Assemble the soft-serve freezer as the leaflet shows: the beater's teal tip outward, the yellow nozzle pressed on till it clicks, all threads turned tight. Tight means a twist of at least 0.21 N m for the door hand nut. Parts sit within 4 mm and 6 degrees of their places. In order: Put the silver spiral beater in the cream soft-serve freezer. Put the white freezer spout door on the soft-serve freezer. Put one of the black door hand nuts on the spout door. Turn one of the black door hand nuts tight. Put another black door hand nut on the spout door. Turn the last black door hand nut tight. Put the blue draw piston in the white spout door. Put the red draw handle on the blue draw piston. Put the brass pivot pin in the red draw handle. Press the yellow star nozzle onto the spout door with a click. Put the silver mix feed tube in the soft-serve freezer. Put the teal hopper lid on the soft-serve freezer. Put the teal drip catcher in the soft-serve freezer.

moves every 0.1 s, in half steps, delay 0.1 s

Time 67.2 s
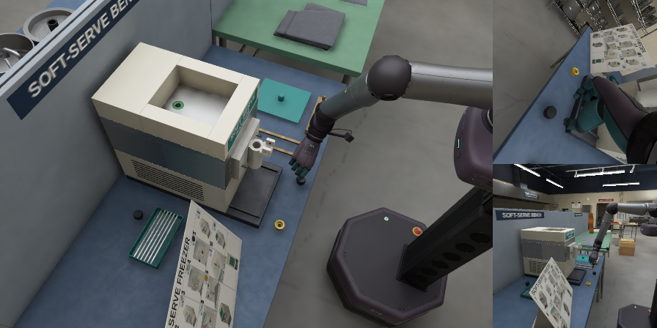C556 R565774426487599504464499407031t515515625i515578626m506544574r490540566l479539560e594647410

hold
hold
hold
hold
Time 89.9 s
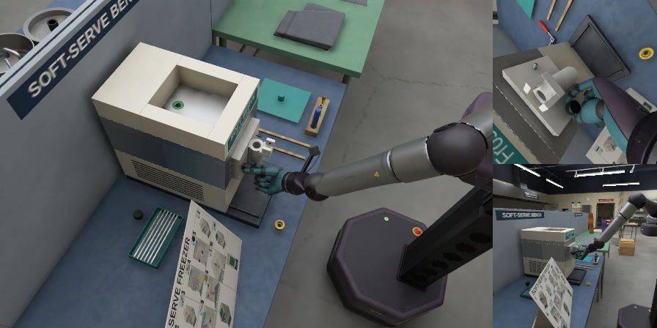C556 R516733402406501535512594531004t499532624i531558625m506545571r490542562l479541556e610637354

Rt515510499
Rt515510498i492490495
Rt515512497
Rt515514496i492489495
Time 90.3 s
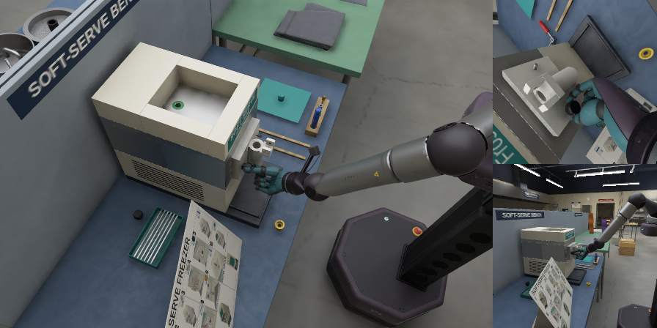C556 R517733402406501535512594531010t503528625i527560625m506545571r490542562l479541556e610637354

Rt514515495i493488495
Rt513517495i493487495
hold
Rt508518494i498485495
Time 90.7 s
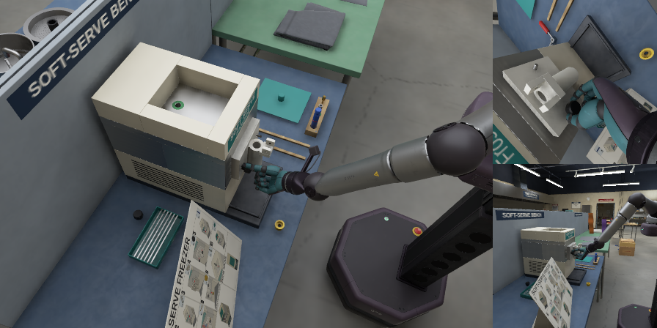C556 R517733402406501535512594531014t514525625i518564625m506545571r490542562l479541556e610637354

Rt501498499i497503500
Rt500495499i498506500
Rt497494500i499506500
Rt492497500i506503500
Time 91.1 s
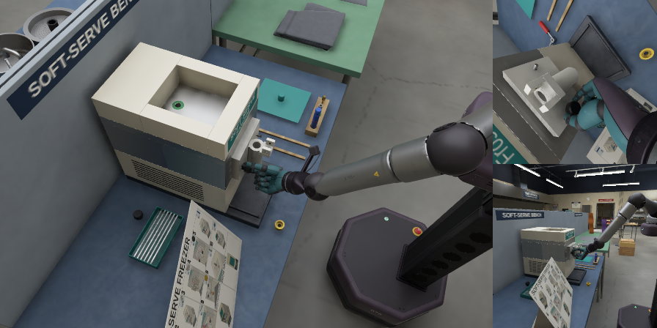C556 R517733402406501535512594531019t518523624i515568625m506545571r490542562l479541556e610637354

Rt485502500i513498500
Rt482507500i517493500
Rt486510500i513492500
Rt496511500i504490499
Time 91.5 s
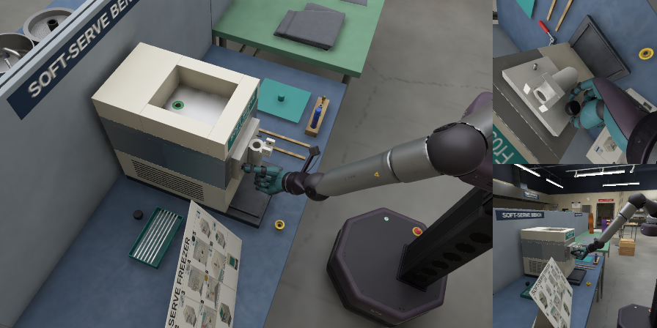C556 R517733402406501535512594531016t500524624i530566626m506545571r490542562l479541556e610637354

Rt506514499i495487497
Rt513516498i491484495
Rt515510499i493489496
hold
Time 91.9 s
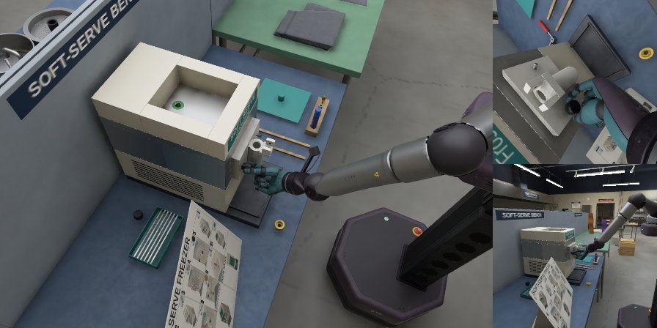C556 R516733402406501535512594531004t499532624i530558625m506545571r490542562l479541556e610637354

Rt515510499i493490496
Rt514512497i492490495
Rt515513497i492489495
Rt515514496i492488495
